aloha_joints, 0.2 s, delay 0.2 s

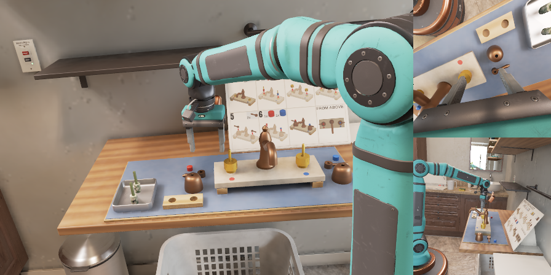R joints -21 -1 107 0 74 40, 598 209 901, 0 -1 -100, 32 95 -1, 74. Camera -289 292 1364, 90 -9 -44, -14 -99 -9
[-0.374, -0.017, 1.870, -0.008, 1.288, 0.700, 0.67]

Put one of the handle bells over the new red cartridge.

[-0.454, 0.033, 1.904, -0.005, 1.203, 0.253, 0.67]
